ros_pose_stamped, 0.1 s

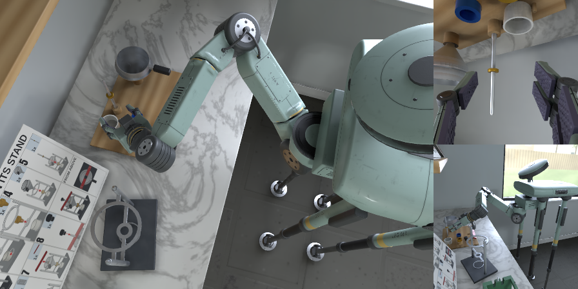R 756 53 154, 67 -47 -58, 57 82 0, 69. Base. Camera 428 382 1045, 4 -34 -94, -97 -26 5
pose: {position: {x: 0.7557, y: 0.0529, z: 0.1536}, orientation: {x: 0.267, y: 0.846, z: -0.139, w: 0.439}}
gripper: {position: 0.0688}
base: {forward: 0.0000, left: 0.0000, turn_left: 0.000}

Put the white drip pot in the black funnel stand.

pose: {position: {x: 0.7822, y: 0.0508, z: 0.1168}, orientation: {x: 0.267, y: 0.847, z: -0.139, w: 0.439}}
base: {forward: -0.0002, left: -0.0001, turn_left: 0.000}
